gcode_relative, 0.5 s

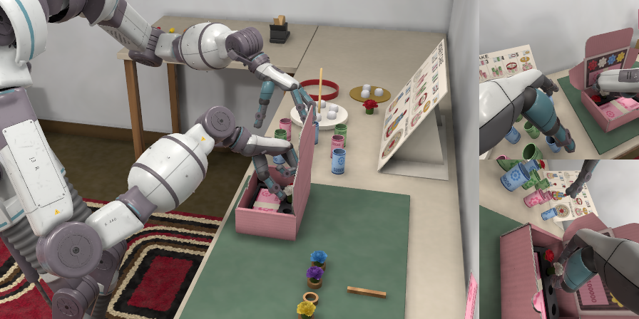R 652 54 72, 50 -28 -82, 68 71 18, 18, tips 22 31 153, 23 85 154, 9 54 89. L 593 262 149, 11 -40 -91, -99 6 -15, 119, tips 21 14 152, 30 -130 154, 6 -130 154. Base. Camera 872 -1222 900, -23 84 -50, 97 25 -2

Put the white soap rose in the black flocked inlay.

T1 G91 G1 X-0.7 Y-0.6 Z-11.0 A0.0 B0.0 C0.0 S16.4
